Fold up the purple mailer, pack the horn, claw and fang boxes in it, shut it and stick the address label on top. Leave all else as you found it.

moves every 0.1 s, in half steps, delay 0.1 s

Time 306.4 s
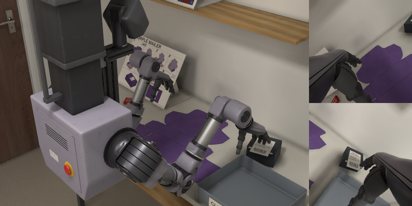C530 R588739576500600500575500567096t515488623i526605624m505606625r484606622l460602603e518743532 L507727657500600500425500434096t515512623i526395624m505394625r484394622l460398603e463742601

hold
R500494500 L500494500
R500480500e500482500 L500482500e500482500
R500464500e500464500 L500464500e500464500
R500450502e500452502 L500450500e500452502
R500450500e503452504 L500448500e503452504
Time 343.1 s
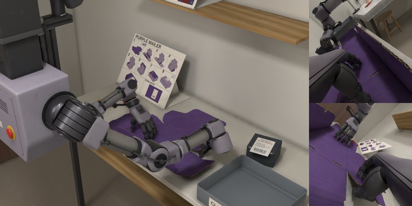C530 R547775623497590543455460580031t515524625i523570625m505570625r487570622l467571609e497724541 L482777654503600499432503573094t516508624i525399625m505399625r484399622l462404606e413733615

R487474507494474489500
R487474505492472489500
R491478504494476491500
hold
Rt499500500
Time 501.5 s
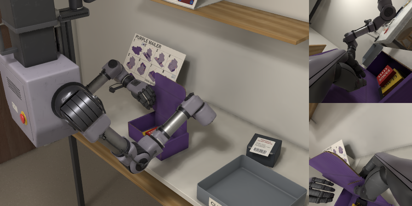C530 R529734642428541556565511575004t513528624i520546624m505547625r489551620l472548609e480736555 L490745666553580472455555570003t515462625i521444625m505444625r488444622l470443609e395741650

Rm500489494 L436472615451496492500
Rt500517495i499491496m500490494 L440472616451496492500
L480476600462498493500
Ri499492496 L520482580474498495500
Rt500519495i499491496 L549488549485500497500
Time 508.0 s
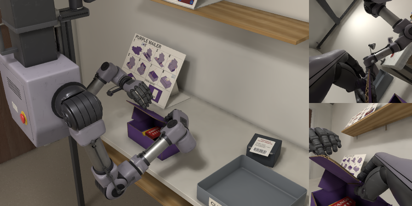C530 R512743630454555570536440571005t512527624i520546624m505548625r489548620l472548609e460749535 L487728629564560453486570570002t515461625i521444625m505444626r488444622l470443609e394748632

L478560484524488458500
Rt504525492i499492496 L488566490527486454500
L500568500525488454500t502506501
L510568508525488454500t502509502
Rt507526492i500495498l500498499 L520560516522490457500t502513504
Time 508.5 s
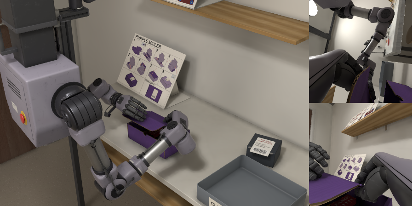C530 R511745630454554571536439570005t509526624i520544623m505548625r489549621l472549609e460749535 L486741628587540470502557582000t514453621i521443626m505444626r488444622l470443609e381751622

L525552521519492462500t501516505
R499502494495496497500 L517536515512496477500t501517505
R496508491498494490500t508525492i500494497l499500500 L505528505506498491500t501516504
R492514489503494485500i499491496r500498499 L498524498503498495500t500515503
R489520488505494483500 L498528498505500495500
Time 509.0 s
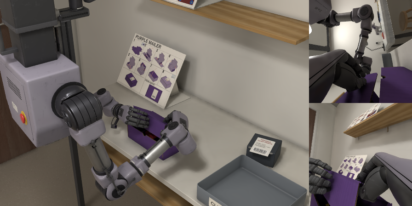C530 R511745629455555571531436570005t512527624i520546624m505548625r489548620l472547609e461749534 L489750630595521478511545589001t517460624i521444625m505444626r488444622l470443609e379751621

R487524486504496481500 L498526498507500493500t499513502
R487524488504496481500 L498520498508500490500
R489526488505498483500 L498518498507500493500t498510502
R490526490503498483500 L498514500505500493500t497509502
R492524489501498485500 L498512500503498495500t496507502
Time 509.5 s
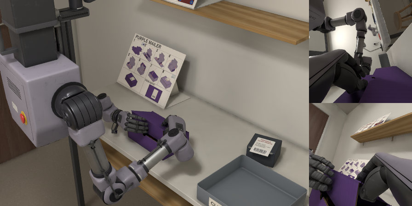C530 R509749627463554576519425563005t513527624i520547625m505549625r489548620l472548609e459750530 L488755629596516479514539591007t518466625i521444625m505444626r488444622l470443609e378751620

R492524491500498488500 L500508502504498497500t495505501
L500504502
R497514495 Lt494504500
Lt494503500
Lt494502500
L500494502498500500500
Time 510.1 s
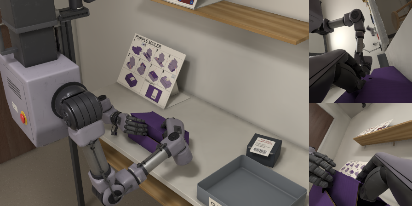C530 R508751627466553578514421560005t513528624i520547625m505549625r489548620l472548609e458751528 L487757629597515480514537592006t516466625i521444625m505444626r488444622l470443609e378751620

L488478502495498507500t495502500
L476458503491498516500t496502500
L474438511482494534500
L484424520475492550500
L499440525471490557500t502499500
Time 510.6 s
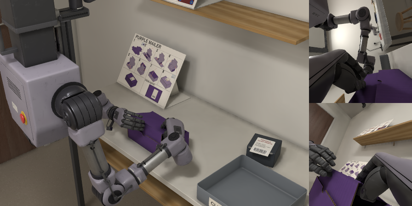C530 R508751627466553578514421560006t513527624i520547625m505549625r489548620l472548609e458751528 L483750630595526480507544589006t511465625i521444625m505444626r488444622l470443609e373751621

R497510496492498500500 L516460527469490557500t504497500
L528480529469490557500
R499510496 L533488530471490557500
L532500528471490557500
L529512525474492552500
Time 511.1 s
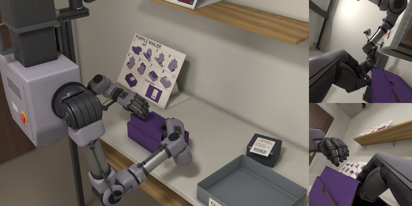C530 R508751627466553578513421559006t513527624i520547625m505549625r489547620l472548609e458751528 L487742638572564475472560574004t515463625i521444625m505444626r488444622l470443609e384750627

L524524518478492543500
L517530513483494536500
L507522505490496520500
Rt504524493i499489495m500484490r499500500 L502508502
Lt500502500
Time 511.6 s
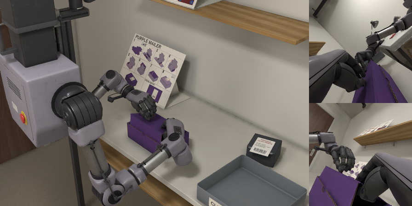C530 R508751627466553578513421559006t513527624i520547625m505549625r489547620l472548609e458751528 L492747642548581465447558561002t515461624i521444625m505444626r488444622l470443609e397748630

hold
Rt503518495i499492496m500487492
R502502498496500499500t501506499i500497499m500496498 Lt500504501
R504496499500500500500t500499500i500501500m500501500
R506494499r500501500l500501500
Ri500501500r500502500l500502500 Lt501505501
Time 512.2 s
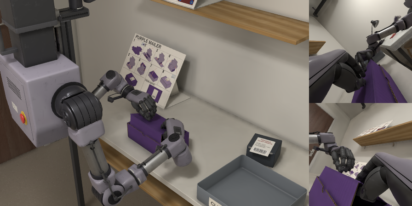C530 R508751627466551579514420558008t513526624i520548625m505549625r489548620l472548609e459751527 L491747642548581466446558561001t514460624i521444625m505444626r488444622l470443609e397748629

R502498500t500501499i500505501m500502500
R502500498t500499499i501506501m500503500r500504500l499504500 Lt501506502
R512500487t501497500i501508499m500509500r499509501l498508500
R523498475t502495500i502523499m500514500r499515501l497516501 Lt501506502
R530498467t503493500i502523499m500514500r498517501l496518501
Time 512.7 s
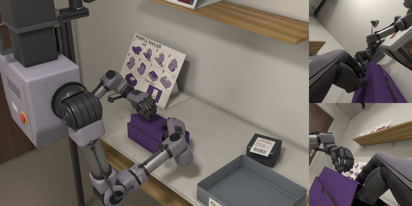C530 R510751626466552578514420559016t513520624i521550625m505554625r489553620l471553609e460750527 L492747642548581466446558561001t515460624i521444625m505444626r488444622l470443609e397748629

R532500465t502494500i501516501m500512500r499511501 Lt501507502
R530500467t502497500r499506501l499507500
R530498469t500501500i500500501r500503500 Lt500506501
R533488471t499504500
R535476470t499505500
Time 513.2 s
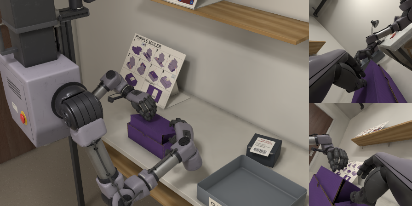C530 R518750617466553578513421559043t516513624i523571625m505571625r487570622l467571610e469749517 L492747642548581466446558561004t516463625i521444625m505444626r488444622l470443609e397748629

R541456471
R545440472t500503500 Lt500504501
R542440477t500503500 Lt500504501
R531456483t500503500
R517476492t500503500 Lt499503501
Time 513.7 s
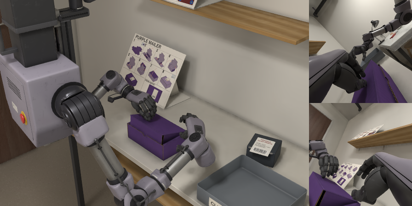C530 R528739610466553578513421559037t515519624i523571625m505571625r487571621l467572610e481744510 L492747642548581466446558561004t516464625i521444625m505444626r488444622l470443609e397748629

R505490497
hold
hold
L498508500502498500500t500503501
L496516501504496497500
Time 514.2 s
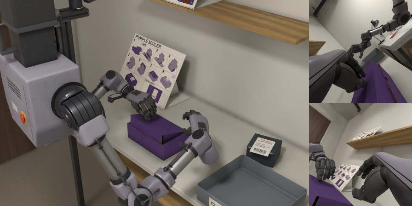C530 R531735609466553578513421559034t515522624i523571625m505571625r487571621l467572610e483742508 L491747642548581466446558561004t515463625i521444625m505444626r488444622l470443609e397748629

L493524497505498495500
L493528495505500493500
L493528493505500495500
L493526495505500495500
L495524497505500495500t500503500
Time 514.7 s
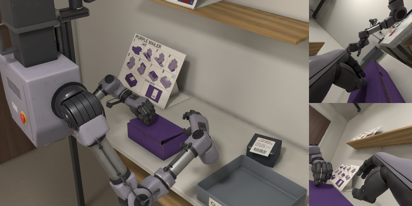C530 R531735609466553578514421559034t515522624i523571625m505571625r487571621l467572610e483742508 L490753641552580470448558563004t515463625i521444625m505444626r488444622l470443609e393750626

L497522496505500495500
L498518498
L500514498
L500512500t501502501
L500512498
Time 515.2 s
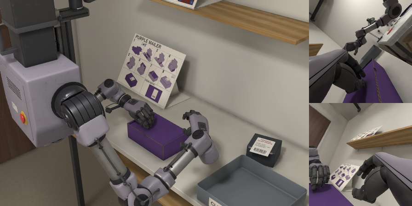C530 R531735609466552578513421559034t515522624i523571625m505571625r487571621l467572610e483742508 L490758641555579472450558564002t514462624i521444625m505444626r488444622l470443609e391750624

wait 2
L501508496t501507502
Lt501508502
R504502497i500499500m500499500r500499500l500499500 L501506496t501509503
R522502489495506497500t500502500i500498500 L501490496t501510503
R545504481491514494500t500509499i500495499m500498500 L498470498
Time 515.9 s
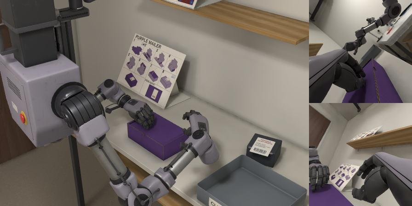C530 R531736609466553578514421559033t515522624i523570625m505570625r487571621l467571610e483742508 L489758641555579472450557564000t515459624i521444625m505444626r488444622l470443609e391750624

R570504472486522493500t500501500i500501500m500499500 L486450509499498504500t501508502
R589506466482526491500i500502500 L468438525500498508500t500499500
R598508462480530490500t500497501 L451446541498496513500t499495499
R604510460477532488500m500501500 L437456552499496515500t499495498
R602510461477532488500 L428464556497496517500
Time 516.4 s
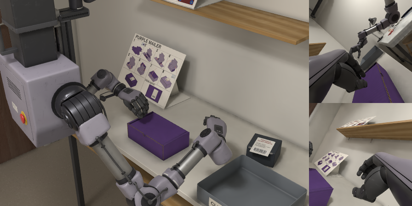C530 R553737600487566574522429567031t515524624i523570625m505569625r487571621l467571610e490738503 L482746647550583473444554563006t515465626i521444625m505444626r488444622l470443609e386749634

R608510460477534486500 L424464558499496516500t500498499
R607510462477532486500 L428466556499496516500t500499500
R605510462477532488500 L429468553497494517500
R603510463479532488500 L435470552497494515500
R593510465479530488500 L442474546499496515500
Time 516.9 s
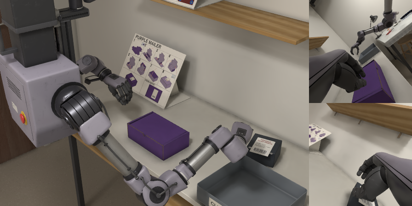C530 R582740589514579559535440572031t515524625i523570625m505570625r487571621l467571610e497733505 L462737661538589474434545559003t515462624i521444625m505444626r488444622l470443609e361733661

R574508473484524491500 L456480533498498511500
R555506481488518492500 L468486525500498508500
R529504490493510495500 L482492514
R509504496 L493498506
hold
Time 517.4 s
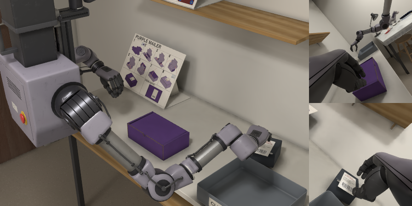C530 R597742584527584547542445572031t515524625i523570625m505570625r487571621l467571610e502730511 L453733668531592475429540558003t515462624i521444625m505444626r488444622l470443609e346713674

hold
hold
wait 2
R498500502
hold
R500500500
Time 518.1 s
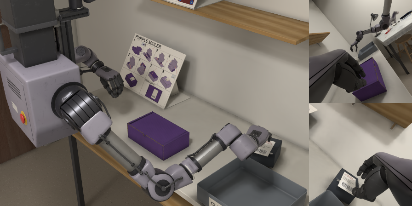C530 R597742584528584547542445572031t515524625i523570625m505570625r487571621l467571610e502731511 L453733668531591475429540558003t515462624i521444625m505444626r488444622l470443609e346712674

hold
hold
R509520513
R520540527
R526556540500498500500
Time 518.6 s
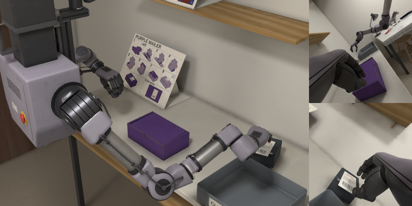C530 R599746586527584547542445572031t515524625i523570625m505570625r487571621l467571610e502730515 L453733668531591475429540558003t515462624i521444625m505444626r488444622l470443609e346713674

R529560541
R521558532
R515546523
R512530518
R512516520
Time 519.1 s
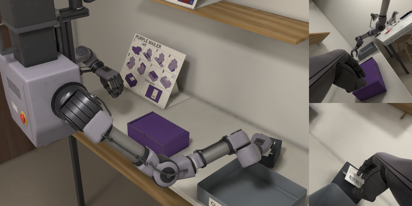C530 R603759593527584548542445573031t515524625i523570625m505570625r487571621l467571610e506727525 L453733668531592475429540558003t515462624i521444625m505444626r488444622l470443609e346713674

L500500500
hold
R500500500
hold
hold
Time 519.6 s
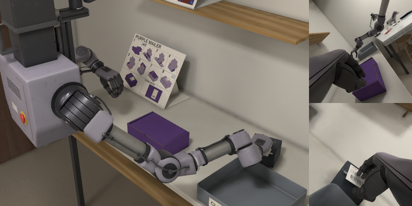C530 R605760596527584547542445573031t515524625i523570625m505570625r487571621l467571610e507725528 L453733668531591475429540558003t515462624i521444625m505444626r488444622l470443609e346712675

Rt500502500i500499500m500499500r500499500l500498500
Rt500505500i500496500m500496500r500496500l501495500
Rt500505500i500496500m500496500r500496500
Rt500505500i500496500m500495500r500496500l501495500
Rt500505500i500496500m500496500r500496500l501494500
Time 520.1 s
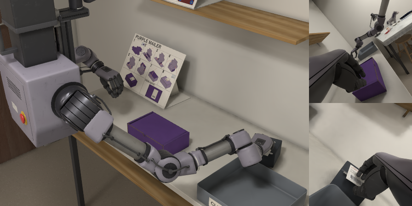C530 R605760596527584547542445573023t515529625i522567625m505566625r487567621l468566610e507725528 L453733668531591475429540558003t515462624i521444625m505444626r488444622l470443609e346712675

Rt500504500i500496500m500495500r500496500l501494500
Rt500505500i500495500m500495500r500496500l501494500
Rt500505500i500495500m500495500r500496500l501494500
Rt500505500i500495500m500495500r500496500l501494500
Rt500505500i500495500m500495500r500496500l501494500
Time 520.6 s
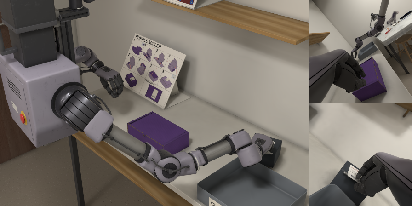C530 R605760596527584547542445573008t515536625i521559625m505559625r488560621l470556610e507725528 L453733668531591475429540558003t515462624i521444625m505444626r488444622l470443609e346712675

Rt500501500i500495500m500500499r500496500
Ri499495500m500501500r500496500
Rt500506498i500498499m500497499r501494500
Rt501512496i500496498m500496499
Rt501517494i499493497m500495498
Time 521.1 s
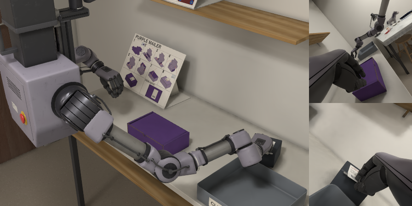C530 R605760596527584547542445573006t515536625i521556626m505558626r489554622l471552610e507725528 L453733668531591475429540558003t515462624i521444625m505444626r488444622l470443609e346712675

Rt501516494m500495498r500497499
Rt501514495i499493497
Rt501511496i499492497m500495498r500495498
hold
hold
R498494498
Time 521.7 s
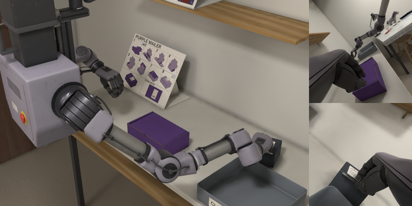C530 R605759596528583548541445572000t515541623i521556625m505557625r489554622l471552610e507725528 L453733668532591475429540558003t515462624i521444625m505444626r488444622l470443609e346712674

R497478496
R497462495
R496454491t502508498
R494440491r500500501
R494434489r500501501
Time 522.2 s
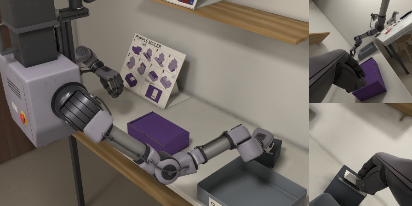C530 R604752595527584547542445573000t515544623i521554625m505555625r489549620l471552610e507726527 L453733668531591475429540558003t515462624i521444625m505444626r488444622l470443609e346712675

R494430489m500496498
R491430487t502508497i499492497r500499499
R479434488500504500500
R462444485500510500500
R436464485502518500500
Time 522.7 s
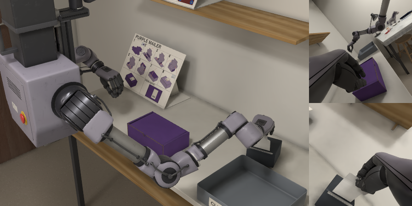C530 R602734592528584547542446572000t515543623i521554625m505555625r489549621l471552610e507727522 L453733668532591475429540558003t515462624i521444625m505444626r488444622l470443609e346712675

R413480485502524500500
R401490483502528500500
R401492485502530498500
R403492485504530497500
R407492486502530500500
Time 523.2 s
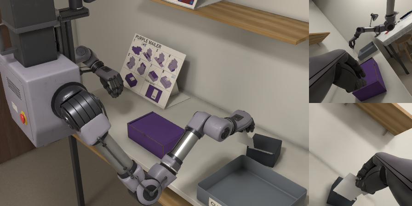C530 R578727587540583540558444559000t515543623i521554625m505555625r489549620l471552610e483743518 L453733668531591475429540558003t515462624i521444625m505444626r488444622l470443609e346712674

R420494488502526500500
R443496491500518500500
R471500496
R492500500500502500500
R500502500
